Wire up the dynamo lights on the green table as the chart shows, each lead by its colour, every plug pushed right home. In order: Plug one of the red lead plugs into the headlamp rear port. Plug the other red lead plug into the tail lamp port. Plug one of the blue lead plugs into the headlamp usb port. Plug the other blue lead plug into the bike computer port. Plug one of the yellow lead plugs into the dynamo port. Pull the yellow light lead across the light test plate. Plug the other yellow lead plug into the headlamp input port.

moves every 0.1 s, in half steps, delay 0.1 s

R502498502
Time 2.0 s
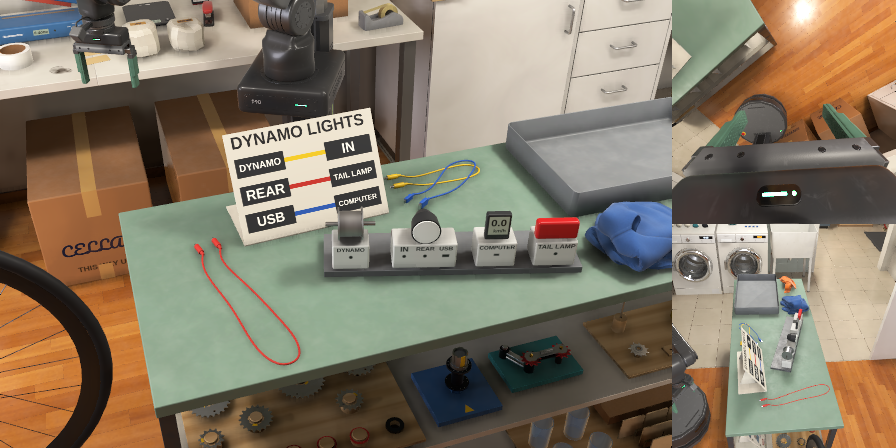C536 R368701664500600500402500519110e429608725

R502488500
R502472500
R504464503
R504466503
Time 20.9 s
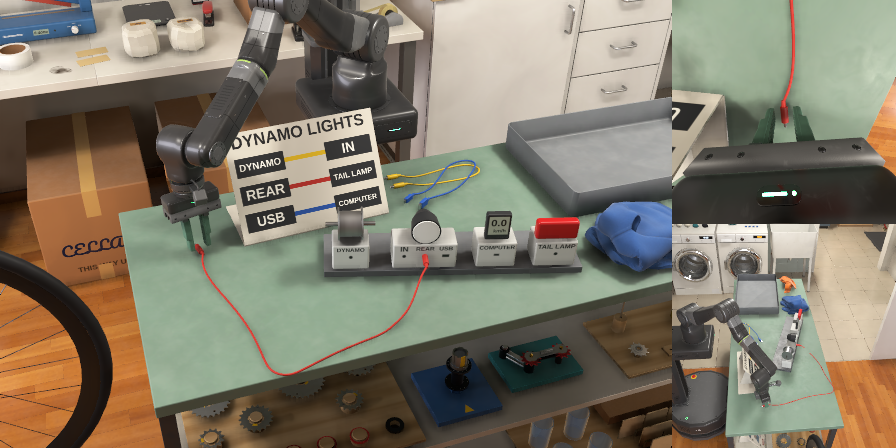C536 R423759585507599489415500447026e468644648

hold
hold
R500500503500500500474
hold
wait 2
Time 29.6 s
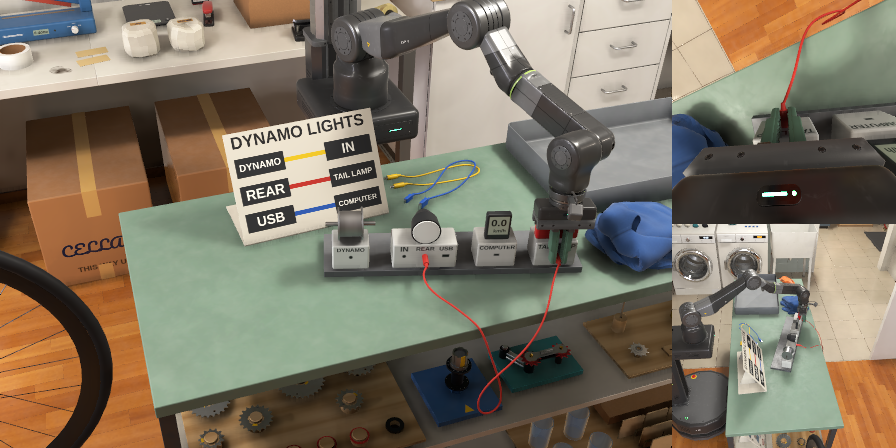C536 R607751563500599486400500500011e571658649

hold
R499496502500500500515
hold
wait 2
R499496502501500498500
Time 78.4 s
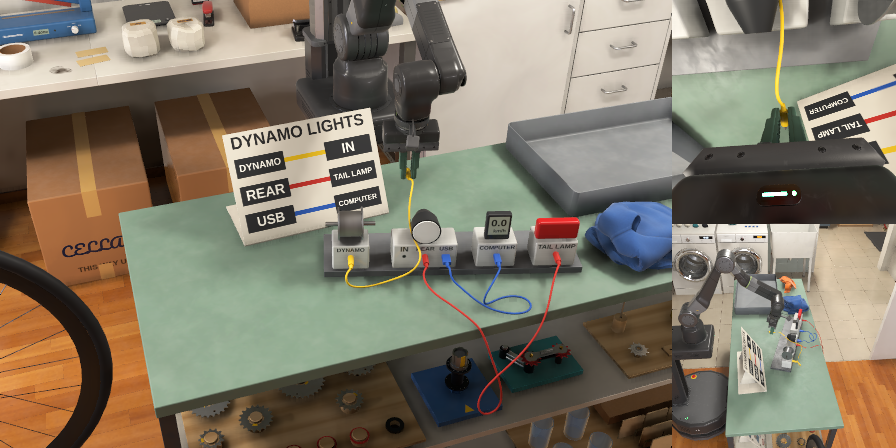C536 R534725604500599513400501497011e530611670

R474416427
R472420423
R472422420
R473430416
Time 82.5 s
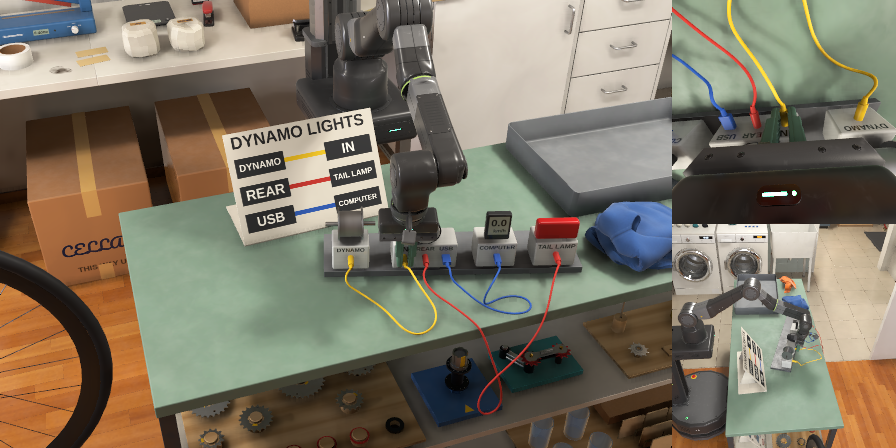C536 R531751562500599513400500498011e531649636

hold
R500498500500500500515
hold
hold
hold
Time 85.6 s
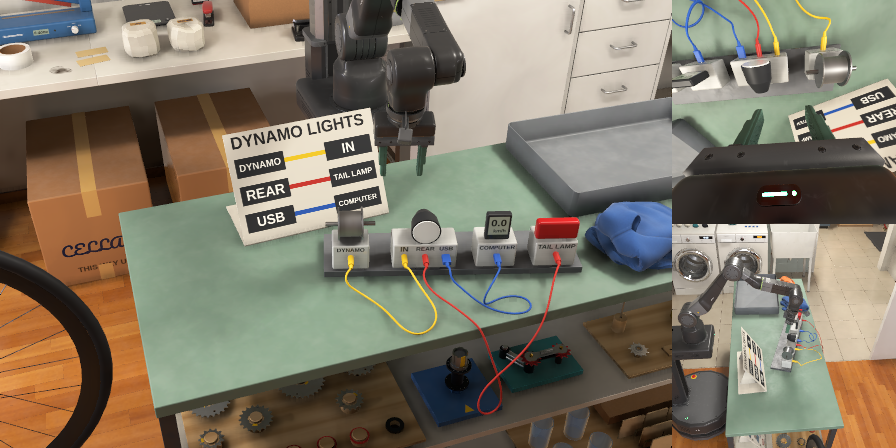C536 R528708579499599514400500498060e527619659

done
